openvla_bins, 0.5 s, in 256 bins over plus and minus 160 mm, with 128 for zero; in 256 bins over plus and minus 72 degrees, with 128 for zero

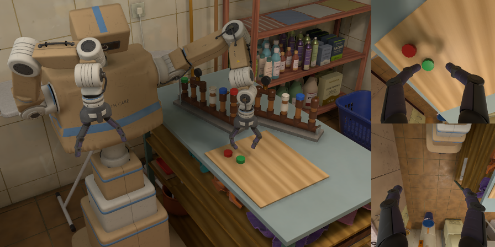R -257 66 1245, 3 85 53, 87 -29 40, 126, tips 0 -74 146, 0 74 147. L 236 90 1635, 4 84 54, 100 -3 -3, 52, tips 0 35 146, 0 -34 147. Base. Camera 1826, -4 -85 -53

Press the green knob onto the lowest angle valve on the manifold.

128 128 128 128 128 128 255 128 128 128 128 128 128 118 150 127 127 123 125 106 128 128 128 128 128 128 128 128 128
